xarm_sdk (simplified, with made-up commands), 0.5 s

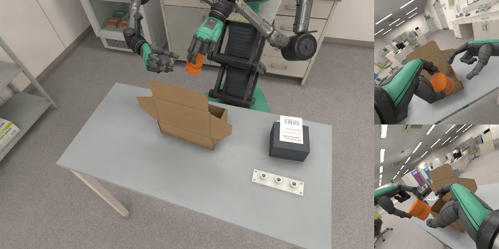R 480 -121 211, -20 94 -29, 93 27 23, 72, tips 15 3 125, 24 90 126, 7 90 125, -10 40 66, -21 39 60. L 448 -40 228, 30 -21 -93, -95 0 -31, 49, tips 15 -13 124, 24 -77 125, 6 -77 125, -10 -43 56, -22 -42 51. Base. Camera 1054 270 747, -50 -33 -80, -43 90 -9
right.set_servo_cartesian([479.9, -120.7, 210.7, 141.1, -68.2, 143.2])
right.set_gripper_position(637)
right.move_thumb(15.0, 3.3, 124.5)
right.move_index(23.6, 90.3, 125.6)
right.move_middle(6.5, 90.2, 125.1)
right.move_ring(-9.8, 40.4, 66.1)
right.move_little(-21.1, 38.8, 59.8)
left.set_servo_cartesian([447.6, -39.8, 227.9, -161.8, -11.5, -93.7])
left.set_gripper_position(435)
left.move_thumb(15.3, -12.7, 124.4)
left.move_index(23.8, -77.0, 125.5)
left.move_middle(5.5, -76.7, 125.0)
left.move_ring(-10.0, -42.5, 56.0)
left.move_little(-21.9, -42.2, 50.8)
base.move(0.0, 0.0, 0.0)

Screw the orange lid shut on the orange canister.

right.set_servo_cartesian([464.0, -73.3, 193.1, 136.8, -68.9, 147.7])
right.set_gripper_position(636)
right.move_thumb(15.0, 3.5, 124.5)
right.move_index(23.6, 90.5, 125.6)
right.move_middle(6.5, 90.7, 125.1)
right.move_ring(-9.8, 40.4, 66.2)
right.move_little(-20.9, 38.7, 59.8)
left.set_servo_cartesian([447.5, -39.4, 228.3, -161.8, -11.5, -93.8])
left.set_gripper_position(306)
left.move_thumb(18.7, -51.8, 113.3)
left.move_index(21.0, -56.0, 120.5)
left.move_middle(6.4, -58.6, 120.0)
left.move_ring(-10.5, -42.0, 56.6)
left.move_little(-21.6, -42.2, 50.7)
